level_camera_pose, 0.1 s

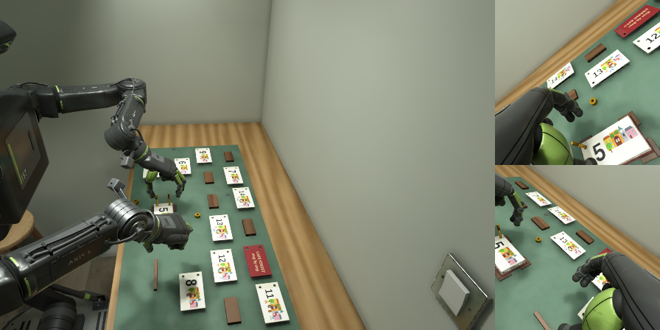R -166 638 640, -20 94 28, 81 0 59, 60, tips 15 9 124, 23 84 126, 6 84 125, -10 40 66, -21 39 60. L -210 664 869, 1 100 0, -98 1 -22, 60, tips 15 -9 124, 24 -84 125, 7 -84 125, -10 -40 66, -21 -39 60. Base. Camera 1587, 3 53 84, 100 -6 0
R459659410480594528581500559060t500500500i500500500m500500500r500500500l500500500 L447666467501600500402501478060t500500500i500500500m500500500r500500500l500500500 B500500500

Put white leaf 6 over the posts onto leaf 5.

R459659410480594528581500559061r500500499 L448666481500600500402500479060m500499500l500500499
